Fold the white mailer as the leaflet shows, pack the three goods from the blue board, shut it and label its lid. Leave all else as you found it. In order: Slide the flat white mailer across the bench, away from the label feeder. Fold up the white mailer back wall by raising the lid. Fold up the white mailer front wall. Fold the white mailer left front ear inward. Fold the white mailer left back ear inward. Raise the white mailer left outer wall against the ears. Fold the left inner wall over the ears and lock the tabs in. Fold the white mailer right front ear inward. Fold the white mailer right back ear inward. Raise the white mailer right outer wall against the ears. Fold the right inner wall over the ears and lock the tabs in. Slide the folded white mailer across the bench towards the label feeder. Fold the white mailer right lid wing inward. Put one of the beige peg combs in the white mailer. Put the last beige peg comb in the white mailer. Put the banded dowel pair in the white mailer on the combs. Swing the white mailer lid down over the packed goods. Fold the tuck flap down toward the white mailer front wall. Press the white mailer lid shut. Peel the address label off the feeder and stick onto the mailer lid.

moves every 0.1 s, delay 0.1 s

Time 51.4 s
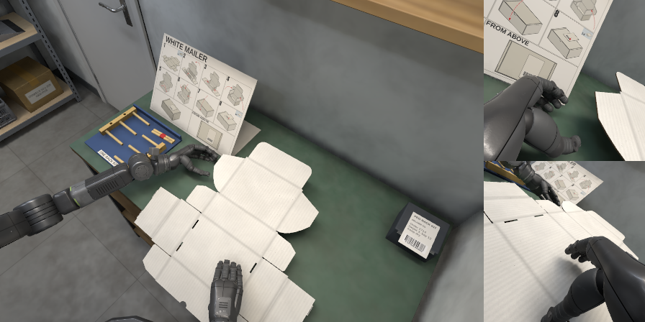C553 R489711300498590544508456590096t515487623i521606624m504606625r487607622l472604602e499664181 L475705396589537474470506405055t515488624i521418625m504418625r488417622l472415609e359694343

hold
L508499494
L519499485
L528499478
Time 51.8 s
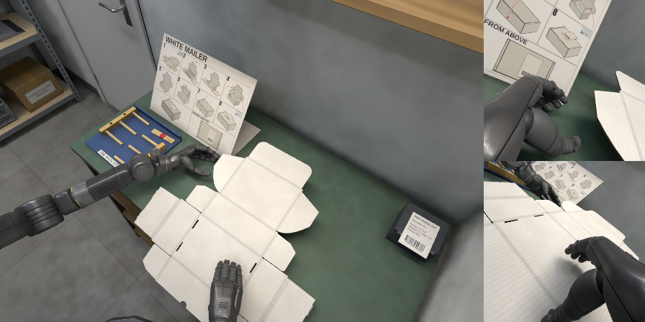C553 R489711300498590544508456590096t515487623i521606624m504606625r487607622l472604602e499664181 L477705395589537474470506405055t515488624i521418625m504418625r488417622l472415609e360694343

R499500500 L531500476
L530500477
L529499477
R497499500496500500500t500502501 L521499484
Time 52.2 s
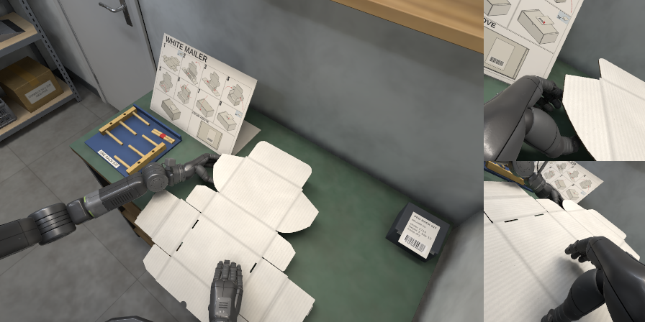C553 R489711300498590544508456590096t515487623i521606624m504606625r487607622l472604602e499664181 L491705384589537474470506405055t515488624i521418625m504418625r488417622l472415609e372695336

R494500499489500500500 L509499492
R492499499483499501500t500502500
R491499499481499501500t500501500
R493499500481499501500t500499500 L498497499499499501500
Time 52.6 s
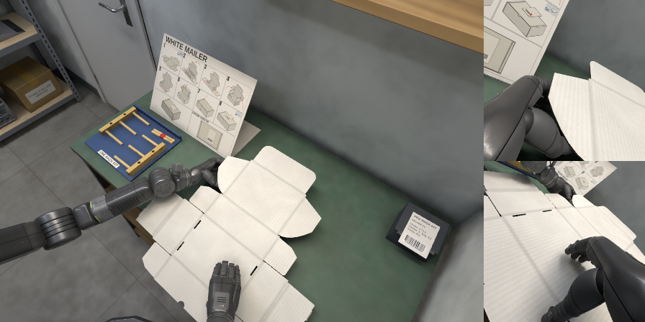C553 R487712299497597526508474596096t515490623i521606624m504606625r487607622l472604602e502662187 L494706383589537474470506405055t515488624i521418625m504418625r488418622l472415609e375695334

R495500501481499501500t500498500 L498495497498497502500t500501500
R497501503481499501500t500498500 L497493495497496503500
R498504504480499502500 L496492495496495504500
R498506503484499502500m502498501 L497492498497495504500t502501500
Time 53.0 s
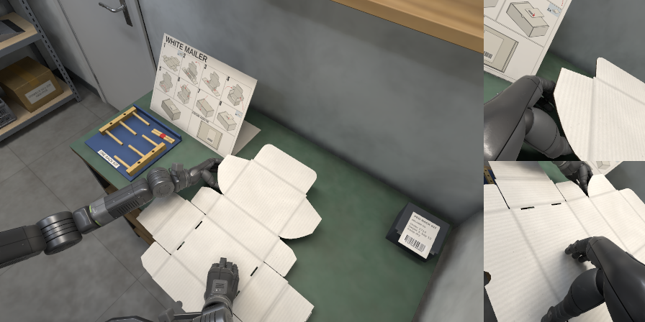C553 R486711299497600506507494600096t515488623i521606624m502608624r487607622l472604602e504662194 L493704382589539476473502404055t513488624i521418625m504418625r488418622l472415609e376697332

hold
Rm503499502 Lt504502500
R497510498 L500497500
Rm503499503
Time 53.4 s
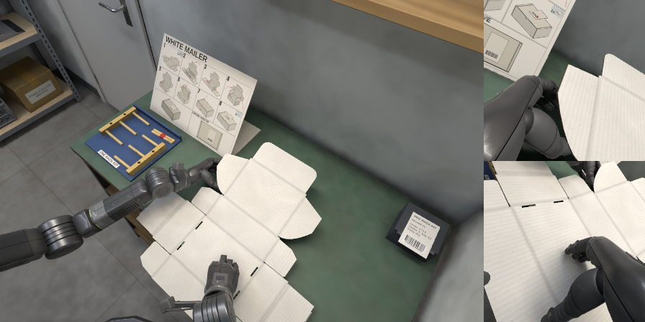C553 R486710300496600499507502600096t515488623i521606624m503606624r487607622l472604602e505662200 L492704381589541479477500403055t513488624i521418625m504418625r488418622l472415609e377698329

R497510498495499502500 Lt505501501
Rm504499503
hold
Lt505500500
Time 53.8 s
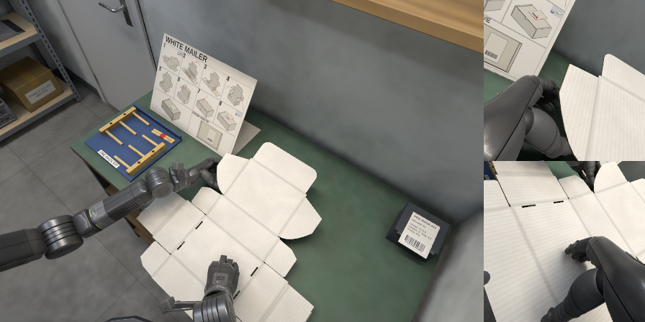C553 R486710300497600499507501600096t515488623i521606624m503606625r487607622l472604602e505662200 L493703381589541479477500403056t514489625i521418625m504418625r488418622l472415609e377699329

Rm504499502
Rm505499502
Lt505500500
hold
hold
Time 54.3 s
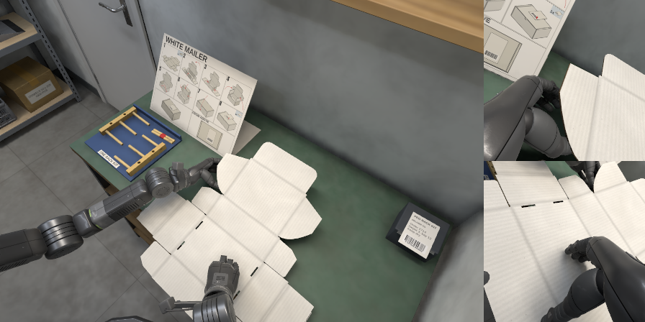C553 R486710300497600499507501600096t515488623i521606624m503606625r487607622l472604602e505662200 L493703381589541479477500403056t515489624i521418625m504418625r488418622l472415609e377699329

hold
hold
Rm505500502 Lt504499500
hold
hold
Lt503500500
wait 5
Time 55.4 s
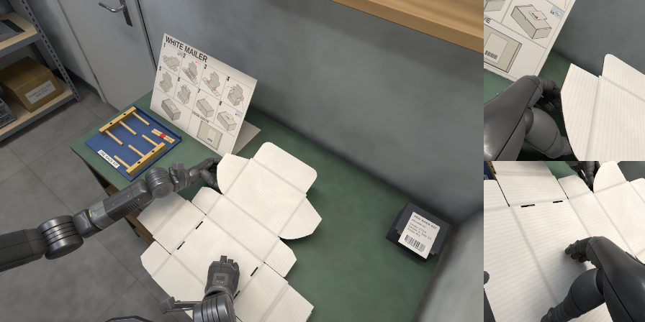C553 R486710300497600499507501600096t515488623i521606624m504606625r487607622l472604602e505662200 L493703381589541479477500403055t515488624i521418625m504418625r488418622l472415609e377699329

hold
L503487492499506500500
L505476483499512500500e496488517
L501470477500514501500t502501500e492489519
L494473475500513501500e488493516
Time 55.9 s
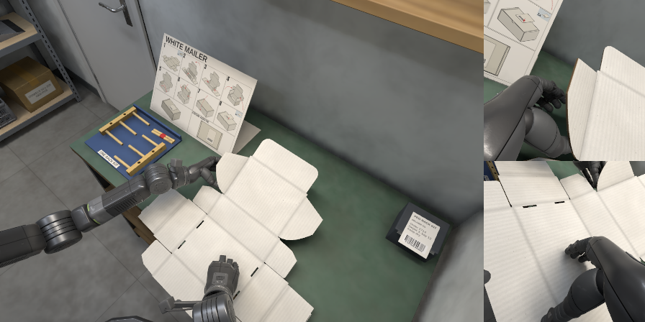C553 R486709300497600499507501600096t515488623i521606624m506607625r487607622l472604602e505662200 L494697377587540470467500406053t515486624i521418625m504418625r488418622l472415609e376697332

L489476472500513502500e482493518
L486480470500513503500t504504501e479492519
Rm502499501 L483486468501513504500t505505501
Rm501499501 L481492467502513504500
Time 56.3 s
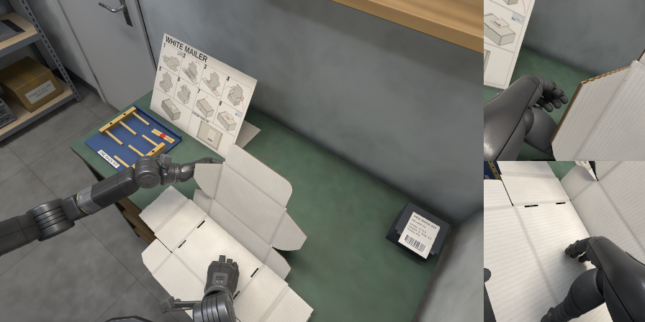C553 R486710300496600498506502600096t515488623i521606624m507607626r487607622l472604602e505662200 L489689366579543456451500413053t515486625i521418625m504418625r488418622l472415609e369693340

Rm500499501 L480497468503513505500t503504500
L479501469503512506500
Rm500499501 L479505470504511506500t501503499
Rm499499501 L481508472505509506500t499503499
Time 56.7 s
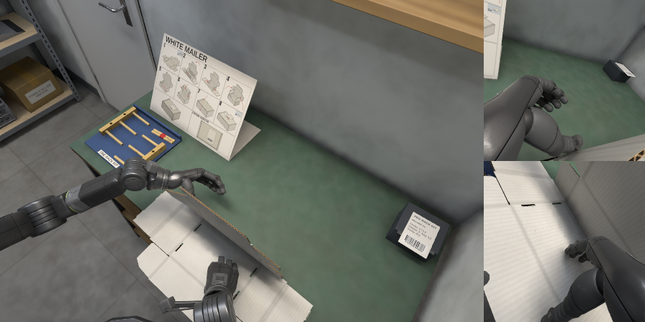C553 R486711300496600497506503600096t515488623i521606624m508607626r487607622l472604602e505662200 L481688352567550445437500422055t518488625i521418625m504418625r488418622l472415609e362693343

L487507482503506504500
Rm498499501 Lt498502500
Rm498499501 Lt498503500
Rm497498501 Lt497503500
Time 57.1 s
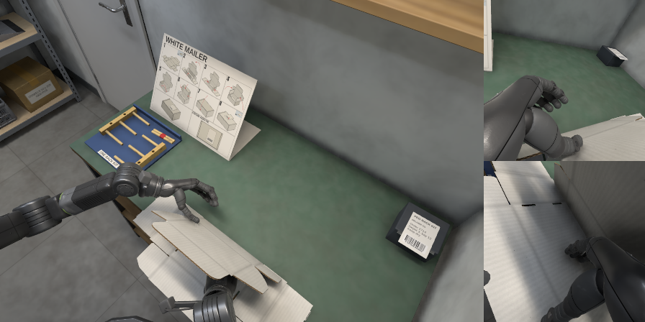C553 R485711299495600497506503600096t515488623i521606624m507607625r487607622l472604602e505662201 L477690346561555443432499427055t518488624i521418625m504418625r488418622l472415609e358694343

Rm497498501
Rm496498501 Lt496502500
hold
Rm496498501 Lt496502500
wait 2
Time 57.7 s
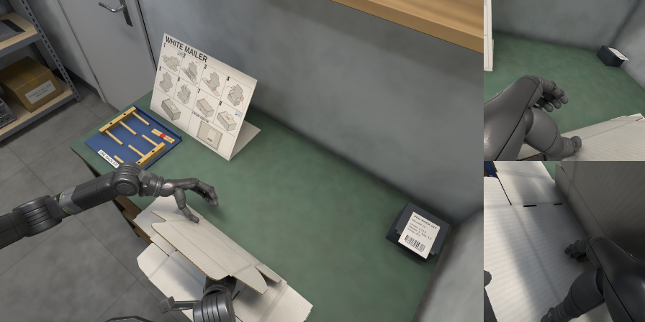C553 R485711300495600497505503600096t515488623i521606624m505607625r487607622l472604602e505663201 L476690346561555442432499427056t515489624i521418625m504418625r488418622l472415609e358694343

Lt498501500
Rm496498501 Lt498501500
hold
Rm496497501
hold
Rm498497501
Lt499501500
Rm499497502
hold
Rm500497502 Lt499500500
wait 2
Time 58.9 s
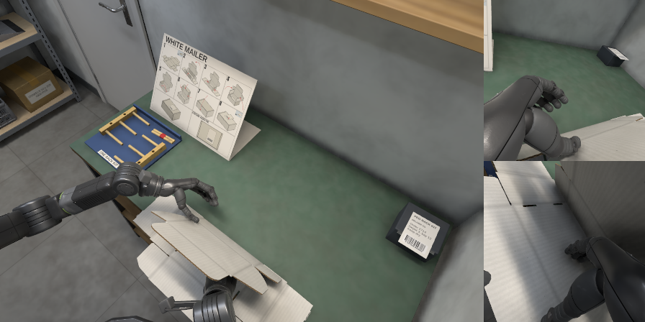C553 R485711300495600497505503600096t515488623i521606624m503607625r487607622l472604602e505663201 L476690346561555442432499427055t514488624i521418625m504418625r488418622l472415609e358694343

Lt500501500
Rm499496502
Rm500496502
hold
hold
hold
hold
Lt500501500
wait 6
Lt501502500
hold
hold
Le494489510
L500499499e489478520
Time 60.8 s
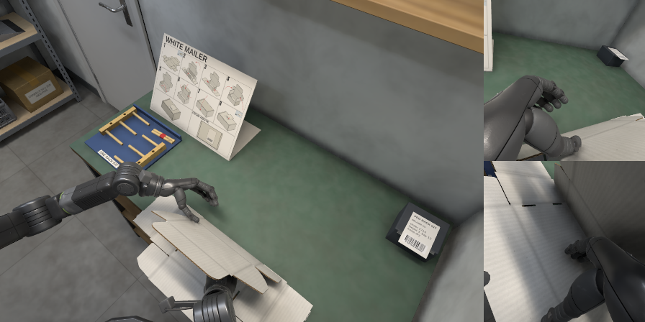C553 R485711300496600497505503600096t515488623i521606624m504607625r487607622l472604602e505662201 L477691346561555442432499427055t515488624i521418625m504418625r488418622l472415609e358694343

Le487470526
Rm499496501e501499504 Le489468524
Le491467522
Lt499502500e493466519
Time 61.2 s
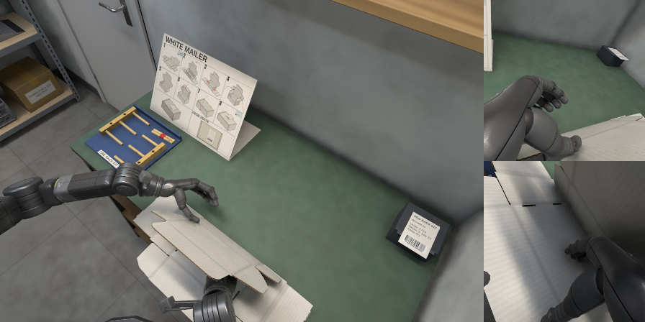C553 R485711300496600497505503600096t515488623i521606624m504606625r487607622l472604602e506662201 L477690346561555443432499427055t516488624i521418625m504418625r488418622l472415609e354684352

Le495465517
Le497465515
Le499466513
Le501466511
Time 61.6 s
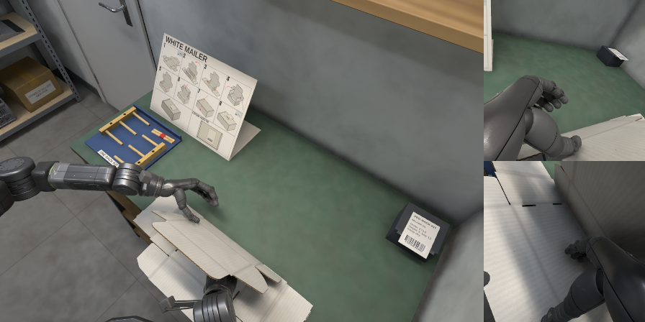C553 R485711300496600497505503600096t515488623i521606624m504606625r487607622l472604602e506662201 L477690346561555442432499427055t516488624i521418625m504418625r488418622l472415609e352667360

Le502465509
Lt498501500e504466507
Le505468505
Rm500497502 L499500500e506472503
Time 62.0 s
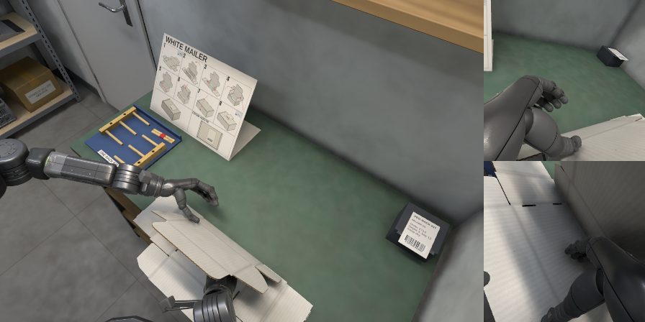C553 R485711300496600497505503600096t515488623i521606624m504606625r487607622l472604602e506662201 L477690346561555442432499427055t515488624i521418625m504418625r488418622l472415609e353657362

Le506473502
Le506476501
Le507479500
Le507482499
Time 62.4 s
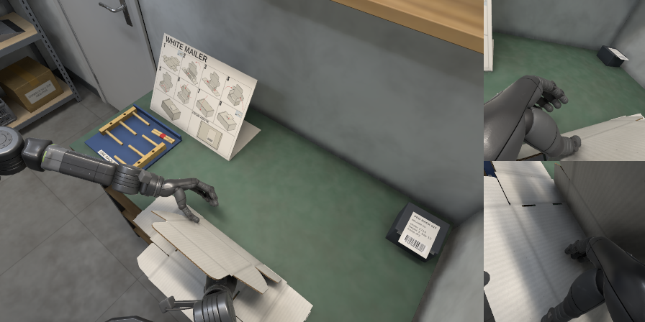C553 R485711300496600497505503600096t515488623i521606624m504606625r487607622l472604602e506662201 L477691346561555442432499427055t515488624i521418625m504418625r488418622l472415609e355644363

Lt499502499e505484499
L500499503t499504499i500498500m500498500r500498500l500498500
L501496520498495497500t499511499i500492500m500492500r500492500l501496500e498500501
L503492540496490494500t499519499i500487500m500487500r500487500l501492499e493512502
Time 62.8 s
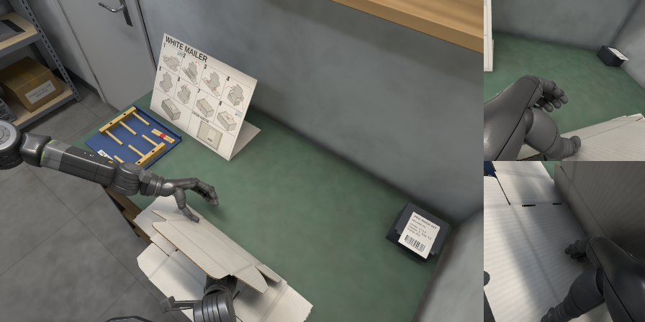C553 R485711300496600497505503600096t515488623i521606624m504606625r487607622l472604602e506661201 L477690347561554443432499427057t515489624i521417625m504417625r488417622l472414609e357640363

Rm499497501 L500493553495487493500t499524498i500484500m500484500r500486500l500489497e489518502
L496496556495487494500t500524496i500484499m500483500r500483500l500488495
L489501556497487495500t501518495i500489499l500490495
L484505553498488496500t501512494l499493496
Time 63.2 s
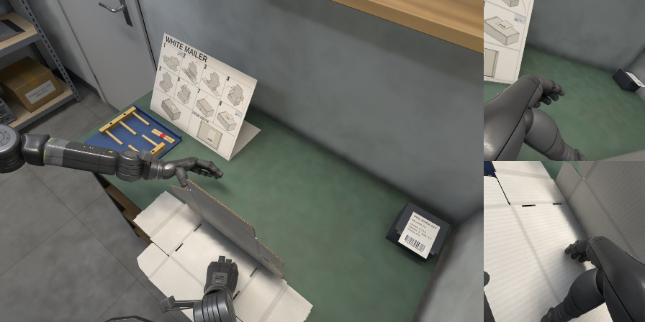C553 R485711300496600497505503600096t515488623i521606624m504606625r487607622l472604602e506662201 L477688368574545451445500417096t514516622i521397625m504397626r488397622l473402606e354645364

R499505497496501501500 L475505539502489496500t501505497l499495497
R499502497494501501500 L466503521507491495500t500495503
R499499497493502501500 L456501497512493495500t502490505
R498496497493502501500 L452497479515495494500
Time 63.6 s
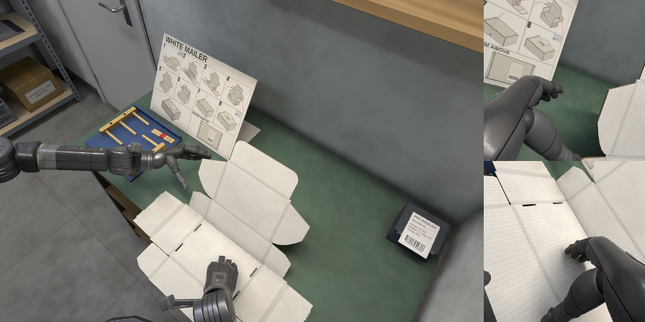C553 R485710299495600493506507600096t515488623i521606624m504608625r487607622l472604602e506661202 L464690381583543466458509410096t515517621i521394624m504394626r488393622l473399604e337661362

R498494497493502501500 L452495466516497494500t500495502e445543479
R499492498493501501500m500496501 L454496461517497494500e449537475
R500490501492501501500m500499500 L457500458517497493500e454537470
R500490504489500501500m501502499 L460505455517496492500e459541464
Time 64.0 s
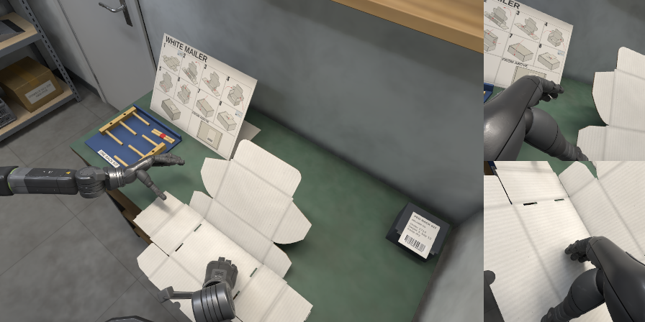C553 R485707298494599484508516598096t515488623i521606624m503604626r487607622l472604602e507660206 L446689368588543481465533413096t516513623i521394624m504394626r488393622l473399604e317677353

R500491506486500501500 L464510452516495491500e465543458
R500492508485499501500 L467513450516494491500e470543453
R501492508484499501500 L469515448515493491500e473542448
R501492508483499501500m500501500 L470515448515493491500e476537445
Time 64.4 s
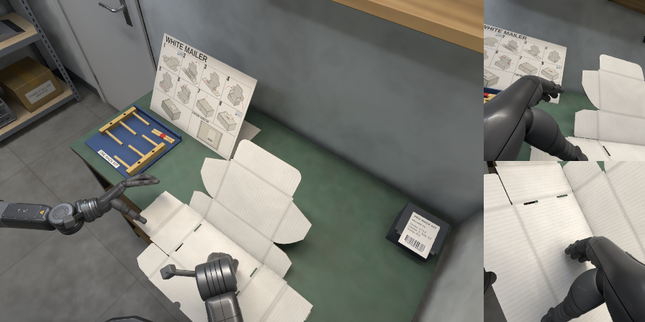C553 R485704300492594467507533594096t515488623i521606624m504606625r487607622l472604602e507658216 L433693352593537495475553419096t516513623i521394624m504394626r488393622l473399604e306689341

R501492509482499501500 L475516447515493491500e482533445
R501492510482499501500 L483518447515493491500e492527454
R501493511481499502500 L497521446513493492500e508530460
R501494512481499502500 L513522447512493492500e523533462
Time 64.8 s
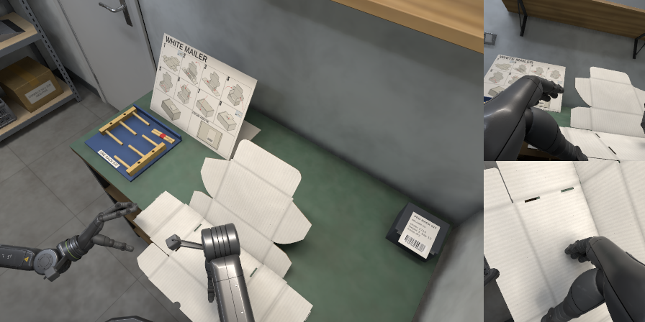C553 R485701303491583445505556583096t515488623i521606624m504606626r487607622l472604602e506655232 L424699333596525512490571430096t516513623i521394624m504394626r488393622l473399604e299702320

R501495512481499502500 L525523449510494494500e535536462
R501495510483499501500e485489539 L530520454508495495500
R501497506489499500500e490488525 L534512465505497497500
R500497503495500500500e496489510 L538503477
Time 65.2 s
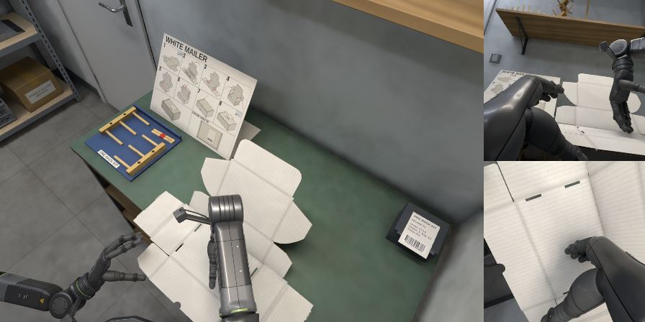C553 R486699307490566426502575566096t515488623i521606624m504606626r487607622l472604602e500652248 L434708315596515524502580440096t515513623i521394624m504394626r488393622l473399604e310715305

R500499500 L541499485501500500500
R500500499500500500500 L540499488
L527498492
hold
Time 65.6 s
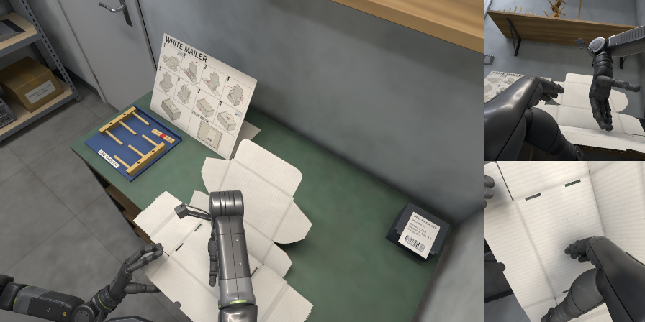C553 R486698307490565424502576565096t515488623i521606624m504606626r487607622l472604602e499649251 L450708309596514525503581441096t515513623i521394624m504394626r488393622l473399604e326721299

hold
R498499500
hold
hold
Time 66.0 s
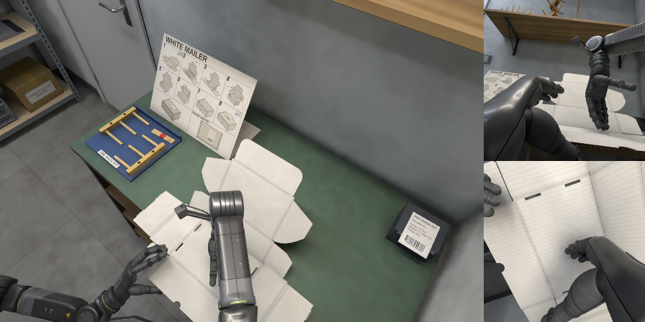C553 R486698307490565424502576565096t515488623i521606624m504606626r487607622l472604602e499649251 L451708309596514524503581441096t515513623i521394624m504394626r488393622l473399604e329722298

hold
L500500500
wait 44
R499502500 L499498500
R500505500 L499496499
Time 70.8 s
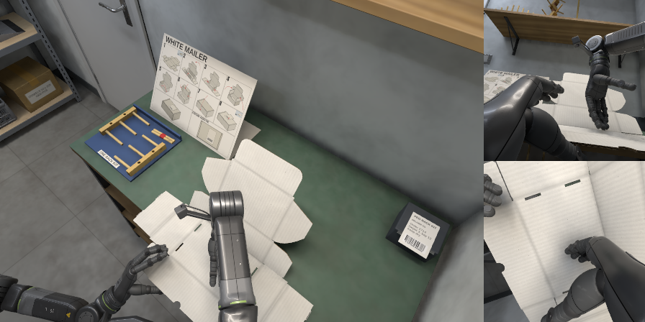C553 R486698307490565424502576565096t515488623i521606624m504606626r487607622l472604602e499649251 L451708309596515524503581441096t515513623i521394624m504394626r488393622l473399604e329722298

R500511499 L499494499
R499514499 L499491499499501500500
R499511499 L503483504494503505500
R499509498 L507474509489505510500
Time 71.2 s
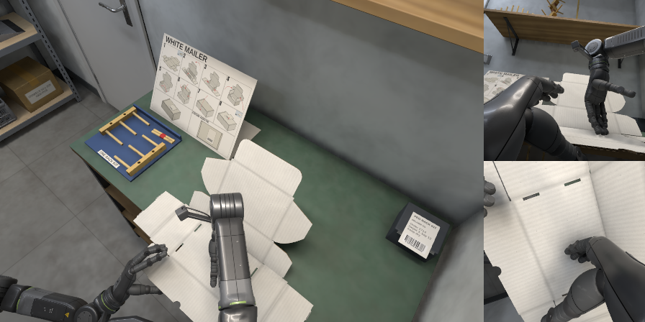C553 R486701307490566425502575566096t515488623i521604624m504603626r487605622l472604602e499651251 L451706308596515524502580441096t515513623i521394624m504394626r488393622l473399604e329722298

Rm500506499r500505499 L511471513486506511500t500498501
Ri501504499m500507499 L513473515486507511500t500496502e514501505
Ri501505498m500508498r501506498 L516477518486507511500t501494502e521497528
Ri501506498m500509498r501507498 L518481521485507511500t501494502e527492545
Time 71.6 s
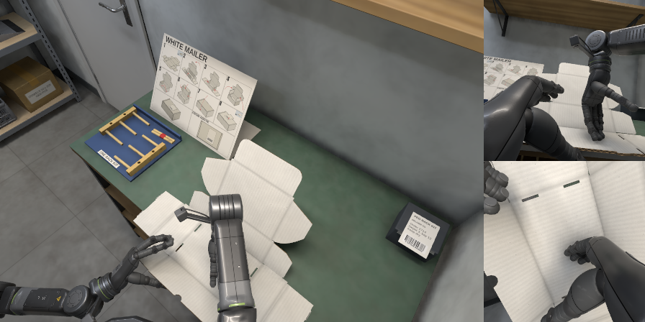C553 R486702308491567426503574567096t515488623i521603625m504602626r487603623l472604602e499651250 L455696313594533511485567427096t514516622i521394624m504394626r488393622l473399604e334722298

Rm500509498r501508498 L520488524484507511500t502494502e529487549
Rm500510498 L521493525484506512500t502494502e528484548
Ri501504499m500511498r500509497 L522497525484505511500t502493502e527482544
R499508497497500501500i501503499r500509497 L521500525486505511500e525481538
